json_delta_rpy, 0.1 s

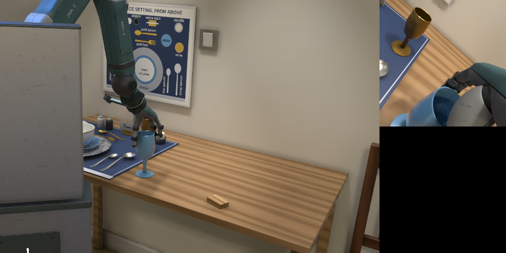R 333 -332 125, -1 0 -100, 58 -81 -1, 85, tips 15 -3 124, 21 97 125, 4 97 125. Base. Camera -966 -99 583, 92 -27 -29, -27 -96 6

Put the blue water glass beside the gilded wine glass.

{"arm": {"grip": 0.79, "thumb": {"thumb_x": 0.0, "thumb_y": 2.5, "thumb_z": 0.0}, "index": {"index_x": 0.0, "index_y": -2.6, "index_z": 0.0}, "middle": {"middle_x": 0.0, "middle_y": -2.6, "middle_z": 0.0}}}
